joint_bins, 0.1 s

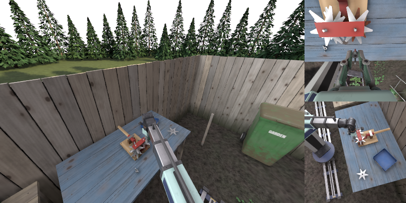R joints -34 97 104 96 0 -97 -28, 594 365 164, 0 0 -100, 88 -48 0, 17. Torso joints 663. Base. Camera 43 192 840, 85 21 -48, 24 -97 0

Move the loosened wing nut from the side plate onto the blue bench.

130 122 123 123 128 134 127 0 128 128 128 128
